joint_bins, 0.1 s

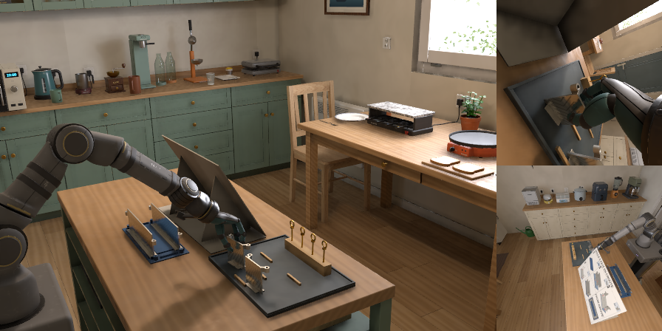R joints -19 41 -15 91 -45 11 37, 629 22 63, 11 -33 -94, 99 16 6, 9, tips 13 25 104, 18 48 106, 3 47 106. Torso joints 577. Base. Camera 66 -1125 716, 45 84 -31, 87 -48 -4

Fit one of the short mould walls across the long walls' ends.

128 128 128 128 128 128 128 4 128 129 128 128 127 128 128 127 128 128 128 128 128
